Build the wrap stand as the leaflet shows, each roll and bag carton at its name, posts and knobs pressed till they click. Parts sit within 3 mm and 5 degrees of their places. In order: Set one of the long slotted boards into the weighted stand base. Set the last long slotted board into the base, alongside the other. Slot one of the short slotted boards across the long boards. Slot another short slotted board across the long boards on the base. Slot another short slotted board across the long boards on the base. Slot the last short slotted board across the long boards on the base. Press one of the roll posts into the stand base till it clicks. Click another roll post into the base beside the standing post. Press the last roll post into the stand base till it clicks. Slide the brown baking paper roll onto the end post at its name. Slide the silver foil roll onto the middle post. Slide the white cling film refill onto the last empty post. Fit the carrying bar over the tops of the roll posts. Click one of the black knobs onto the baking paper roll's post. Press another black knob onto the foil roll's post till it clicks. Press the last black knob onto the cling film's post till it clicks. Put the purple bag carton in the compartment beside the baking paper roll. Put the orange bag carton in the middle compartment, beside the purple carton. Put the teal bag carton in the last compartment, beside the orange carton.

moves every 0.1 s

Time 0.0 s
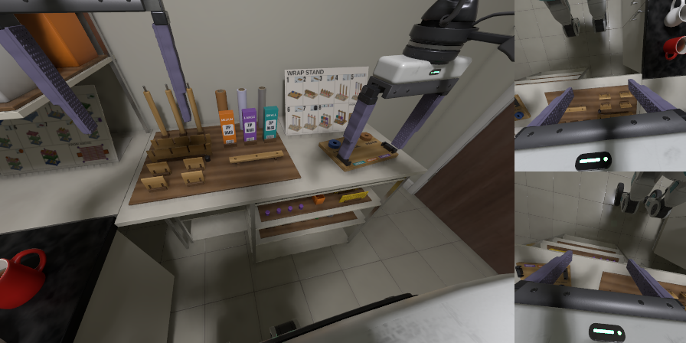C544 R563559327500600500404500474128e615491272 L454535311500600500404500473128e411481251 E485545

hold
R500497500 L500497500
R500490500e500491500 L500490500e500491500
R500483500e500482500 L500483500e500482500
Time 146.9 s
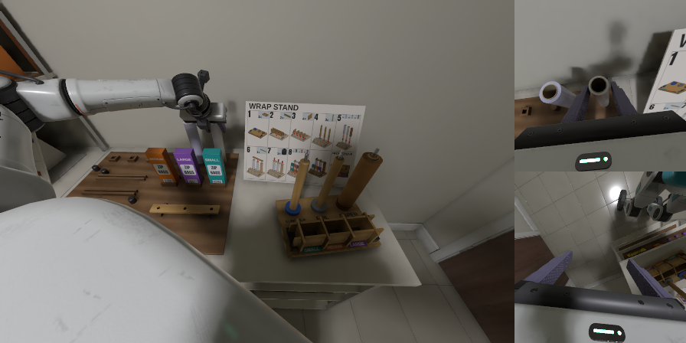C544 R620557233500600500416500555128e609501160 L459591398500577564600500500046e395531315 E534545

L500512509
L499507506500500500497
L500503502
L500501500500500500497
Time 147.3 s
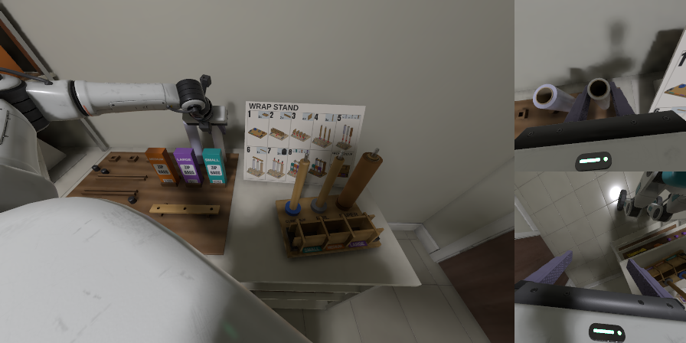C544 R620557233500600500416500555128e609501160 L459594400500577564600500499040e396530317 E534545

L500500500
L500500500500500500497
hold
L500498500
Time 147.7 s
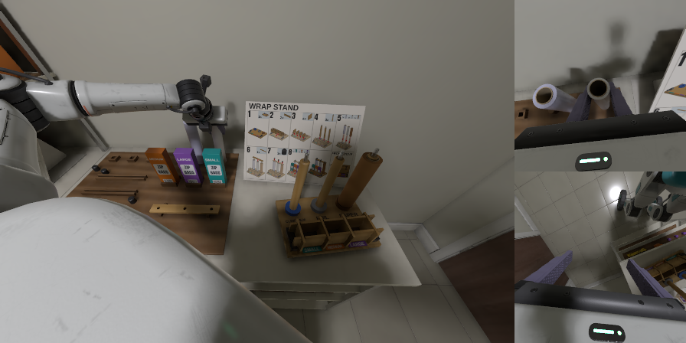C544 R620557233500600500416500555128e609501160 L459594400500577564600500499039e396531317 E534545

L500490500
L500480500
L502471498
L505466496500501500500
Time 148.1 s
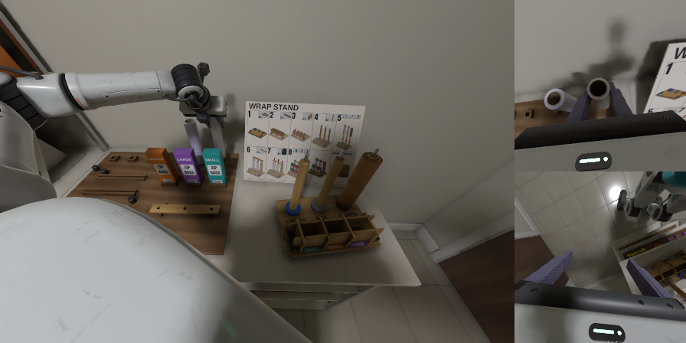C544 R620557233500600500416500555128e609501160 L460584399500577564600500499039e396530316 E534545

L514462491500502500500
L522459486500502500500
L527458482500503500500e512480506
L529458481500503501500
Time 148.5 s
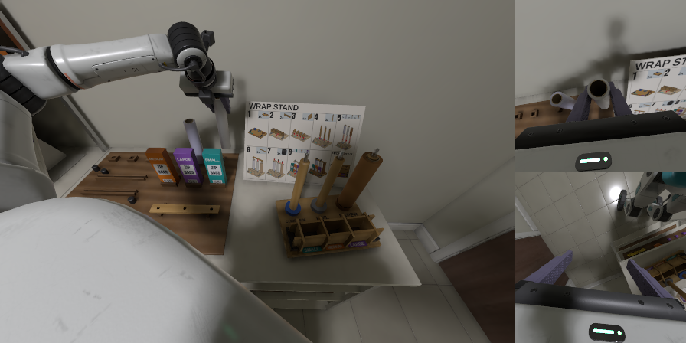C544 R620557233500600500416500555128e609501160 L469566393503577564600500495039e399524318 E534545

L531459480500504500500
L534463478500504500500
L537467475500504500500
L540471473500505500500e525475506
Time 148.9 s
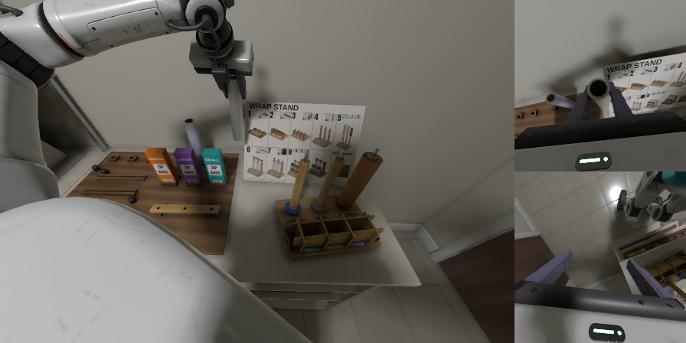C544 R620557233500600500416500555128e609501160 L485550383507577564599500489039e408514321 E534545

L542477472500505500500e527475505
L543480472500505500500e529477505
L544482471500505500500e531478504
L544482471500505500500e531477501
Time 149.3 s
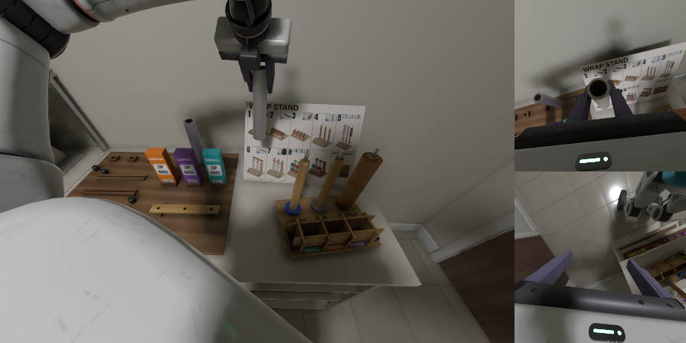C544 R620557233500600500416500555128e609501160 L504542370511577563598501481039e421503323 E534545

L544481471500506499500
L543481471500506499500
L543482470500505500500
L544482470500505500500
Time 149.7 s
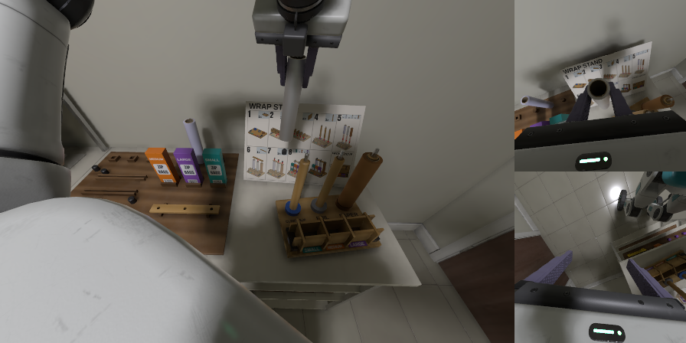C544 R620557233500600500416500555128e609501160 L524533357516577562596501474039e437495323 E534545

L544482471500506500500
L543482471500506500500e537483488
L543482471500505499500e537483485
L542482471501505499500
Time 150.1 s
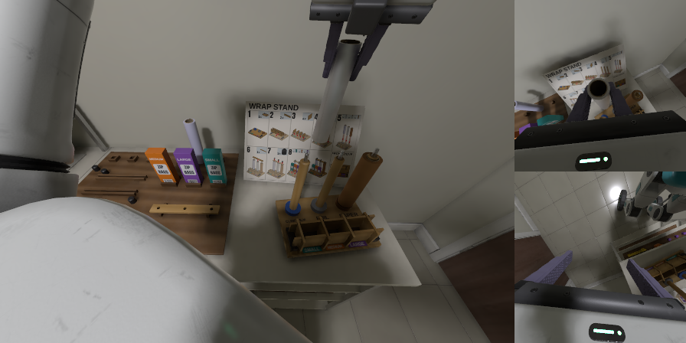C544 R620557233500600500416500555128e609501160 L543526345521577560594501466039e454487318 E534545

L536488476500505500500
L528494482500504500500
L516505490
L507512495
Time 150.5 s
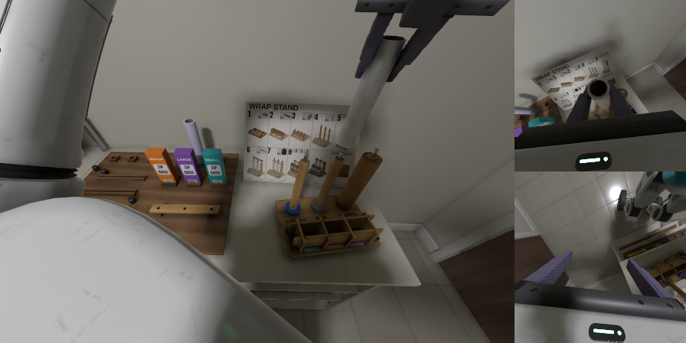C544 R620557233500600500416500555128e609501160 L553525338524577560593501462039e465485314 E534545

L501510499
hold
hold
L500499500
hold
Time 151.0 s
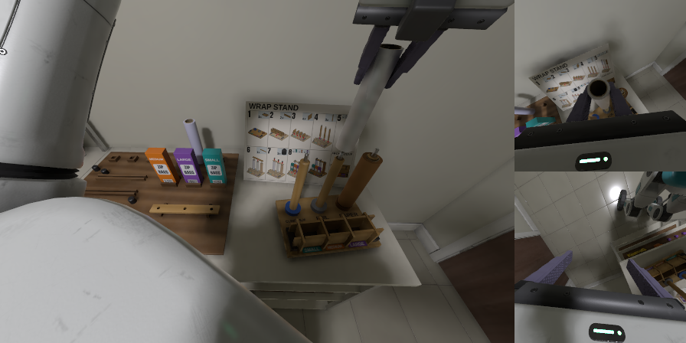C544 R620557233500600500416500555128e609501160 L553527338524577560593501462039e465486315 E534545

L500502500
L500504500
L500507501
L500509500499500500500
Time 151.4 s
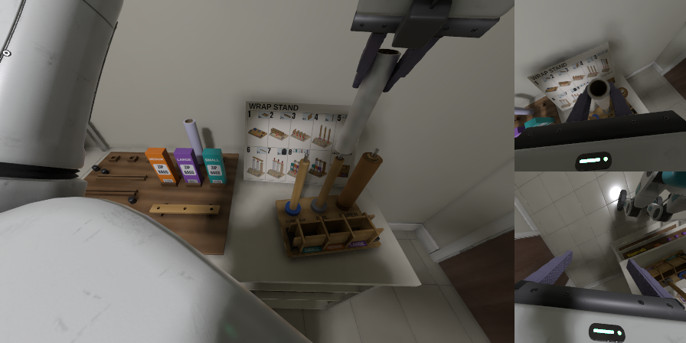C544 R620557233500600500416500555128e609501160 L554529338524577560592501462039e465486315 E534545

L500513500
L500517500
L500523500
L500528499
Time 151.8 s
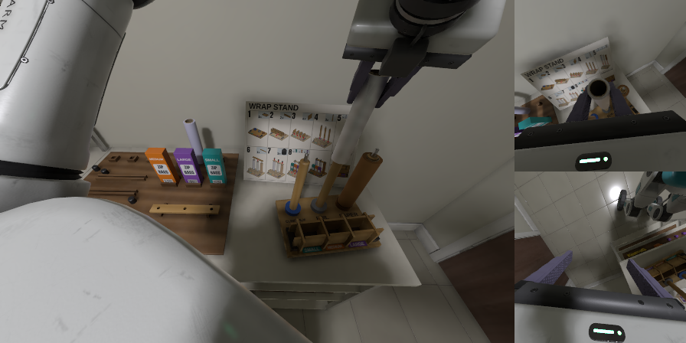C544 R620557233500600500416500555128e609501160 L554538338524577559592500462039e465489318 E534545

L500530500
L500530500
L500530500e501508505
L500530500e502508505
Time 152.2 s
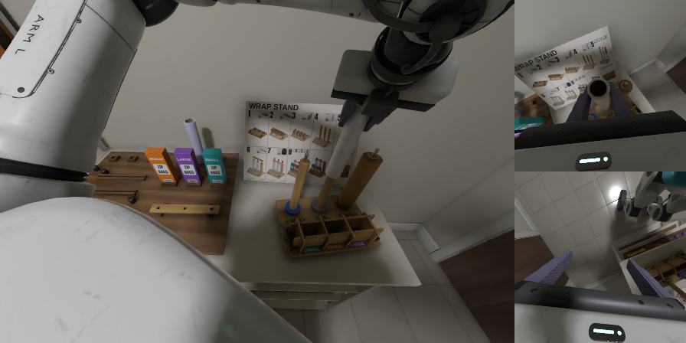C544 R620557233500600500416500555128e609501160 L554551338524577559592500462039e466493320 E534545

L500530499e503509506
L500530500
L500530500
L500530500
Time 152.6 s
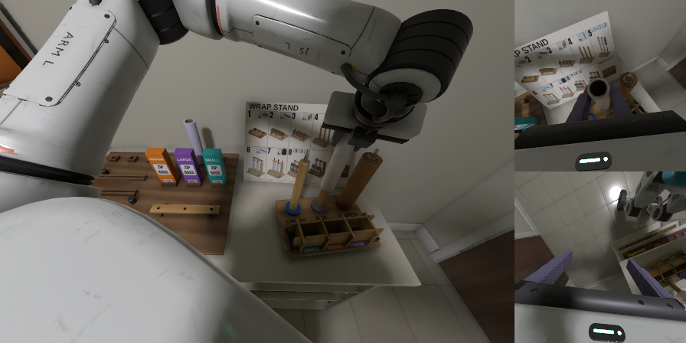C544 R620557233500600500416500555128e609501160 L554565338524577559592500462039e468498323 E534545

L500530500
L499530499
L500529499
L500527500
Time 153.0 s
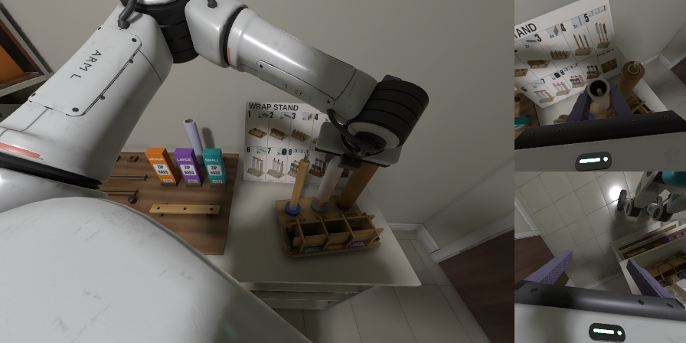C544 R620557233500600500416500555128e609501160 L554578338524577559592500462039e471504325 E534545

L500522500e505508502
L500517500e504505501
L500515499
L500513500
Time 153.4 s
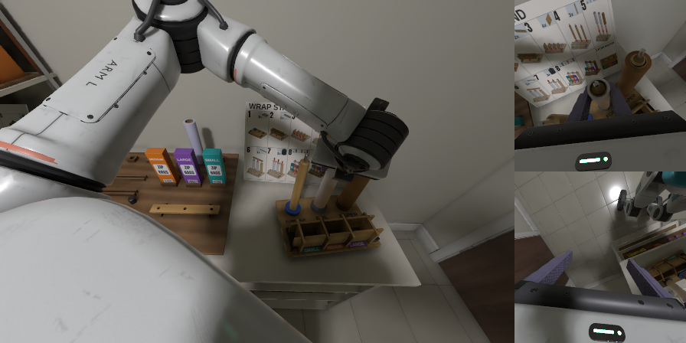C544 R620557233500600500416500555128e609501160 L554586338524577559592500462039e473507326 E534545

L500507500
hold
hold
hold
L500503500500501500516
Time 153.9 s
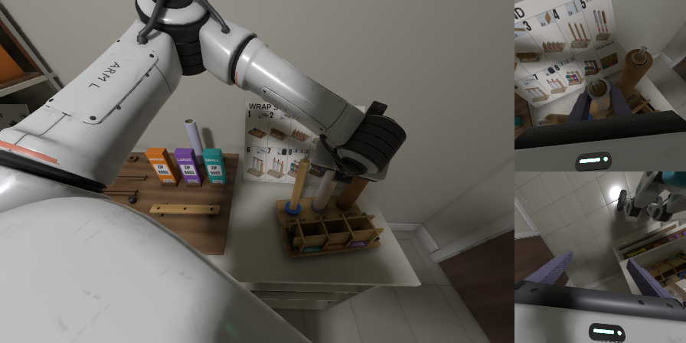C544 R620557233500600500416500555128e609501160 L554586338524577559592500462039e473508326 E534545

hold
L499503500499500500500
hold
L500500500
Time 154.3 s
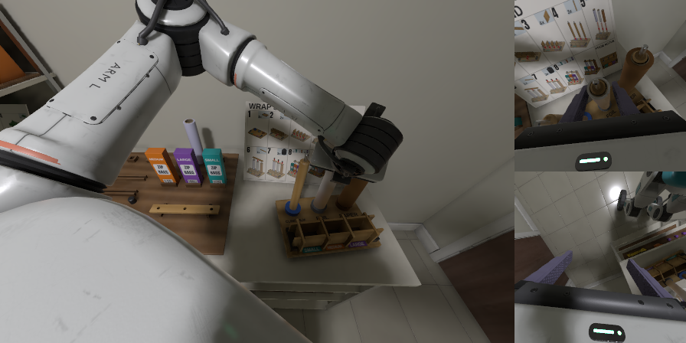C544 R620557233500600500416500555128e609501160 L554587338524577559592500462055e473508327 E534545

hold
L499495497
L497487492
L494479486501499500500
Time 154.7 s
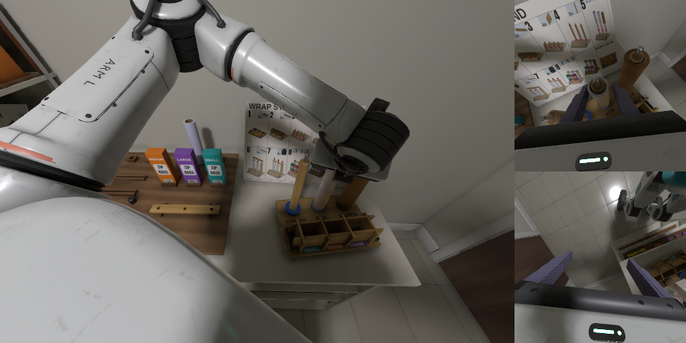C544 R620557233500600500416500555128e609501160 L553583335524577559592500462055e472507326 E534545

L492474482
L491473480
L491472480e494481491
L489471485e490481492
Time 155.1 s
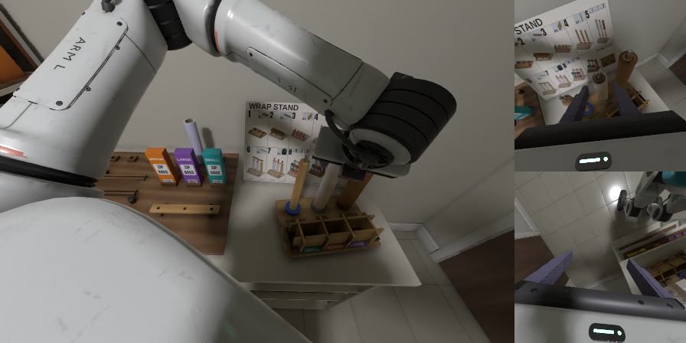C544 R620557233500600500416500555128e609501160 L549571327524576560593500462055e470499323 E534545

L486469493500499501500e485483495
L479470505500497500509e476487499
L470475515500495500500e466491503
L461482522499494500500e459497505
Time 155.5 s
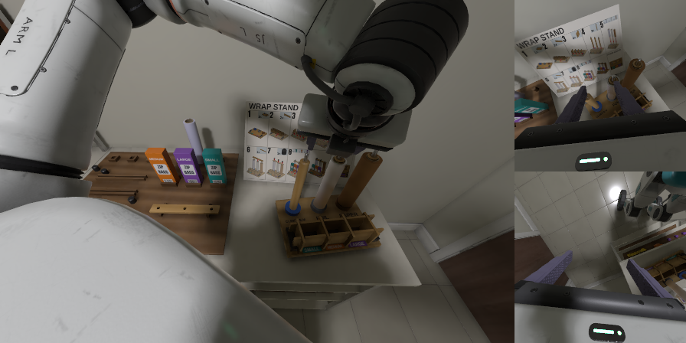C544 R620557233500600500416500555128e609501160 L538559330521576561594500467064e460494322 E534545

L455490526500494501500e455502507
L452498528500493501500e454507506
L451502528500492500500e453511505
L451505527500492500500e453515503
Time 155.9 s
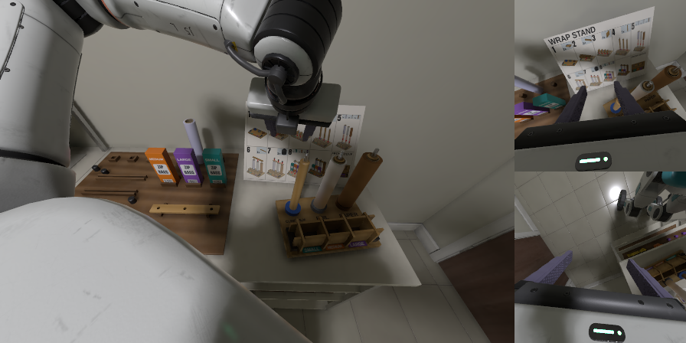C544 R620557233500600500416500555128e609501160 L517558342515577562597500477064e439497325 E534545

L452507527500493501500e454517500
L452509527500493501500e455520498
L452510527501493500500e456523495
L452511527501492500500e457524492
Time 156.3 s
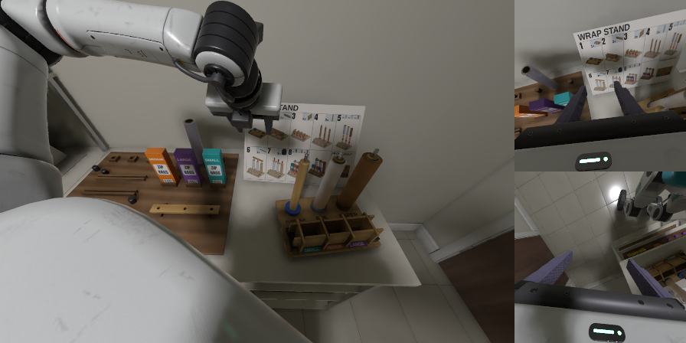C544 R620557233500600500416500555128e609501160 L495562353509577564599500487064e418506323 E534545

L452511527500492501500
L452511527500493501500
L452511527500493500500
L452511527500493500500
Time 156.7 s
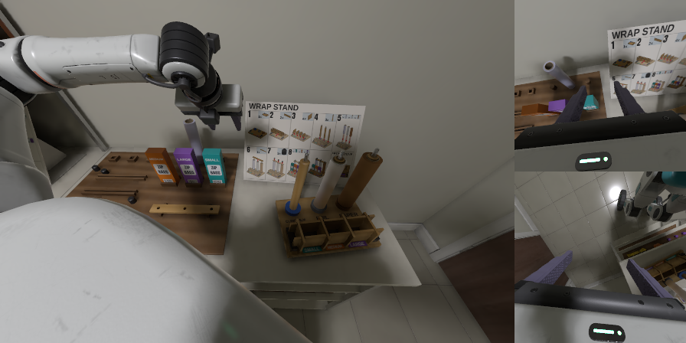C544 R620557233500600500416500555128e609501160 L474567365502577564600500498064e400519317 E534545

L452511527501493501500
L453511527501492501500
L453510527500492500500
L453510526500493500500
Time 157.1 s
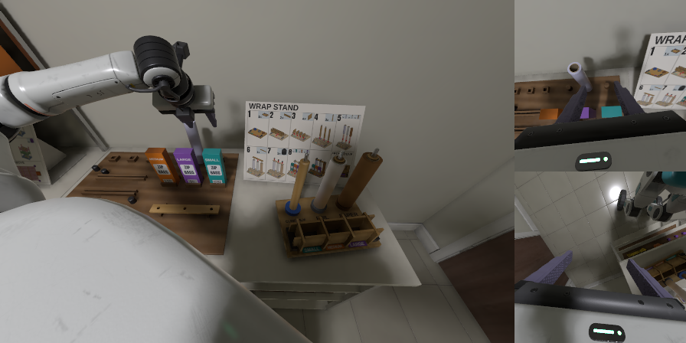C544 R620557233500600500416500555128e609501160 L453572377495577564600500509064e388532309 E534545

L455510525501493500500
L462508521501494501500
L473506515500496501500
L485503508
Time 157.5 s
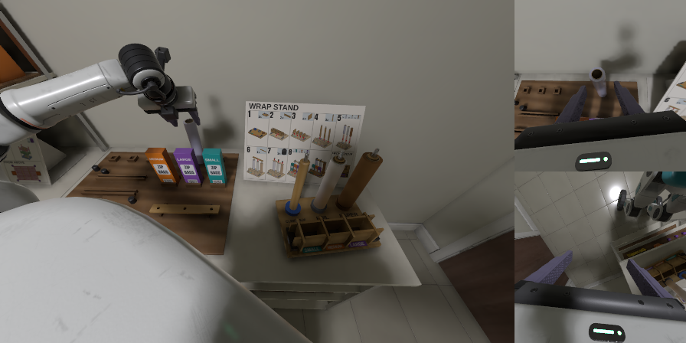C544 R620557233500600500416500555128e609501160 L438575384490577563599500516064e383539302 E534545

L495501503501499500500
hold
hold
hold
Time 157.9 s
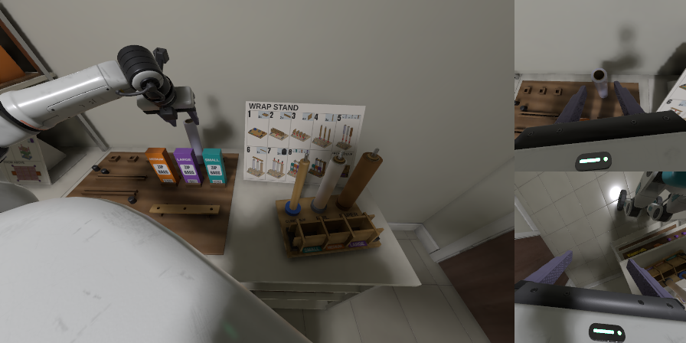C544 R620557233500600500416500555128e609501160 L437575385489576564599500516064e383539302 E534545

L499506505500500500497
L498512510500500500496
L498517514
L498518515
